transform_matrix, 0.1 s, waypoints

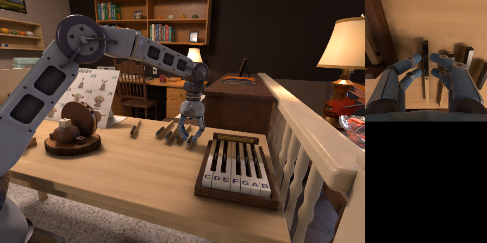R 802 -390 39, 0 1 -100, -2 100 1, 17, tips 18 -17 147, 18 16 147, -18 19 146, -18 -17 147. Camera 77 -564 344, 91 26 -31, 29 -96 3
matrix: -1.000 -0.025 -0.005 0.802 -0.025 1.000 0.011 -0.390 0.004 0.011 -1.000 0.039; gripper: 0.017; thumb: 0.018 -0.017 0.147; index: 0.018 0.016 0.147; middle: -0.018 0.019 0.146; ring: -0.018 -0.017 0.147

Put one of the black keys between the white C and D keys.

matrix: -1.000 -0.025 -0.004 0.802 -0.025 1.000 0.010 -0.390 0.004 0.010 -1.000 0.034; gripper: 0.003; thumb: 0.018 -0.010 0.147; index: 0.018 0.008 0.146; middle: -0.018 0.013 0.146; ring: -0.018 -0.011 0.147
